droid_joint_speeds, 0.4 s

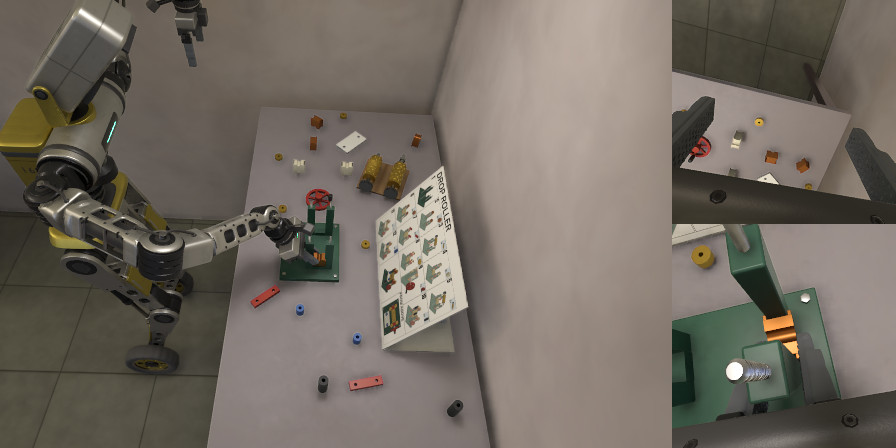R joints 94 32 -117 84 57 -48 -106, 622 -181 73, 60 -2 -80, -3 -100 0, 23. L joints 4 129 30 114 -40 100 -142, 283 287 395, 0 0 -100, 0 100 0, 110. Torso joints 441. Base. Camera 606 -875 1166, 6 59 -80, 100 -2 6

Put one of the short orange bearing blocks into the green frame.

[-0.04, -0.01, -0.01, -0.04, -0.02, 0.05, -0.02, 0.66, 0.00, 0.00, 0.00, 0.00, 0.00, 0.00, 0.00, 0.00, 0.000, 0.000, 0.000, 0.000]
